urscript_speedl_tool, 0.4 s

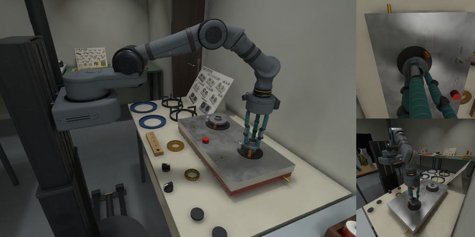R 318 449 700, 1 100 0, -47 0 -88, 38. Base. Camera 588, 0 45 89, 100 -1 0

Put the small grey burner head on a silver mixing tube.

speedl(in_tool([0.000, 0.001, 0.019, 0.00, 0.00, 0.00]), a=5)
rq_move(255)
set_base([0.000, 0.000, 0.000])
